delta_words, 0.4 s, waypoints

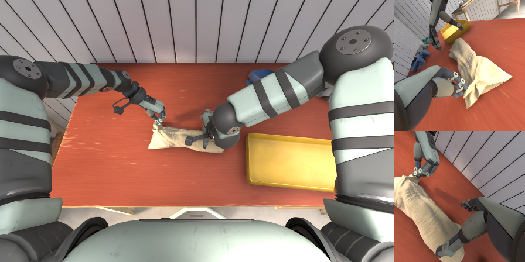R 24 585 309, -17 99 2, -3 -2 100, 81, tips 13 -19 99, 17 94 102, 3 97 101, -11 98 98. L -151 631 370, 0 97 -25, -100 0 1, 0, tips 12 -48 101, 20 -40 101, 3 -38 102, -11 -42 102. Base. Head 0 62. Camera 1515, 0 88 47, 100 0 0

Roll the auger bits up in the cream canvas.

R right 12 up 2 near 2 ccw 2 tipleft 3 close 1t500500500i501503498m500500500r500499501 L away 1 tipaway 1 open 1t498508503i501499501m499495502r500500500 B500500500 E501499
